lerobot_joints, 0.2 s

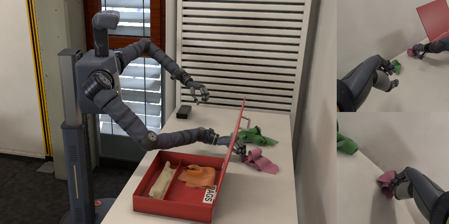R joints 45 16 -60 65 -35 -56 83, 748 -157 832, 62 -26 -74, 75 -10 66, 0, tips 13 47 121, 21 56 125, 4 54 124, -13 51 122, -28 52 110. L joints 106 68 -128 112 -3 0 106, 548 201 967, 25 -47 -85, -78 42 -46, 20, tips 15 -29 124, 21 -64 126, 4 -64 125, -12 -65 122, -28 -67 109. Torso joints 682. Base. Camera 482 -1882 1747, -5 92 -38, 100 6 0
{"right_j1.pos": 45.0, "right_j2.pos": 16.0, "right_j3.pos": -60.5, "right_j4.pos": 65.5, "right_j5.pos": -35.2, "right_j6.pos": -56.0, "right_j7.pos": 83.2, "right_grip.pos": 0, "right_thumb_x.pos": 13.0, "right_thumb_y.pos": 46.6, "right_thumb_z.pos": 121.0, "right_index_x.pos": 21.2, "right_index_y.pos": 55.5, "right_index_z.pos": 125.3, "right_middle_x.pos": 4.2, "right_middle_y.pos": 53.6, "right_middle_z.pos": 124.0, "right_ring_x.pos": -12.7, "right_ring_y.pos": 50.6, "right_ring_z.pos": 121.9, "right_little_x.pos": -27.9, "right_little_y.pos": 52.5, "right_little_z.pos": 109.5, "left_j1.pos": 105.5, "left_j2.pos": 68.1, "left_j3.pos": -127.8, "left_j4.pos": 112.3, "left_j5.pos": -2.8, "left_j6.pos": 0.1, "left_j7.pos": 105.6, "left_grip.pos": 21, "left_thumb_x.pos": 14.6, "left_thumb_y.pos": -29.2, "left_thumb_z.pos": 124.2, "left_index_x.pos": 21.3, "left_index_y.pos": -64.3, "left_index_z.pos": 125.6, "left_middle_x.pos": 3.9, "left_middle_y.pos": -64.3, "left_middle_z.pos": 125.1, "left_ring_x.pos": -12.3, "left_ring_y.pos": -64.7, "left_ring_z.pos": 121.7, "left_little_x.pos": -27.6, "left_little_y.pos": -67.0, "left_little_z.pos": 109.1, "t1.pos": 681.7, "forward.pos": 0.0, "left.pos": 0.0, "turn_left.pos": 0.0}

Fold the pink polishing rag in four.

{"right_j1.pos": 43.5, "right_j2.pos": 18.1, "right_j3.pos": -58.8, "right_j4.pos": 73.0, "right_j5.pos": -30.8, "right_j6.pos": -59.2, "right_j7.pos": 79.3, "right_grip.pos": 0, "right_thumb_x.pos": 16.6, "right_thumb_y.pos": 57.2, "right_thumb_z.pos": 116.5, "right_index_x.pos": 20.1, "right_index_y.pos": 44.5, "right_index_z.pos": 120.8, "right_middle_x.pos": 4.3, "right_middle_y.pos": 51.6, "right_middle_z.pos": 123.1, "right_ring_x.pos": -12.7, "right_ring_y.pos": 50.6, "right_ring_z.pos": 121.9, "right_little_x.pos": -27.9, "right_little_y.pos": 52.4, "right_little_z.pos": 109.5, "left_j1.pos": 105.5, "left_j2.pos": 68.2, "left_j3.pos": -127.8, "left_j4.pos": 112.3, "left_j5.pos": -2.8, "left_j6.pos": 0.1, "left_j7.pos": 105.6, "left_grip.pos": 21, "left_thumb_x.pos": 14.6, "left_thumb_y.pos": -28.6, "left_thumb_z.pos": 124.2, "left_index_x.pos": 21.2, "left_index_y.pos": -65.1, "left_index_z.pos": 125.5, "left_middle_x.pos": 3.9, "left_middle_y.pos": -64.3, "left_middle_z.pos": 125.1, "left_ring_x.pos": -12.8, "left_ring_y.pos": -64.9, "left_ring_z.pos": 121.1, "left_little_x.pos": -27.6, "left_little_y.pos": -67.1, "left_little_z.pos": 109.1, "t1.pos": 681.7, "forward.pos": 0.0, "left.pos": 0.0, "turn_left.pos": 0.0}
